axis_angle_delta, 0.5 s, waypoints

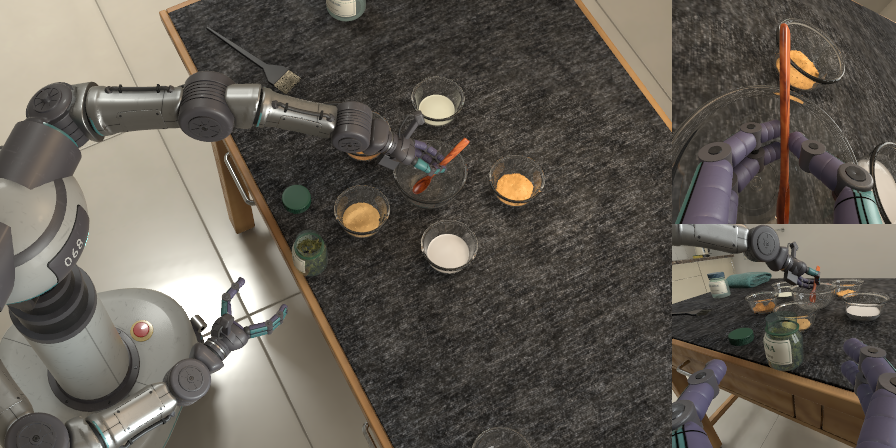R 413 19 92, 29 95 -10, 96 -29 0, 69, tips 0 -41 96, 8 40 97, -8 39 97. L 597 341 62, 80 19 -57, 46 -81 37, 1, tips 0 7 96, 8 -6 96, -8 -4 96. Camera 778 -566 1628, -17 43 -89, 94 33 -3

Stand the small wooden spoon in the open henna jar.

right position: 0.0 0.0 0.0; thumb: 0.0 0.0 -0.1; index: 0.0 0.0 0.0; middle: 0.0 0.0 0.0
left position: -2.0 -2.2 6.3; rotation: 0.83 -0.29 -0.47 10.9; gripper: 0.0; thumb: 0.0 -0.5 -0.2; index: 0.0 0.3 -0.1; middle: 0.0 0.3 -0.1
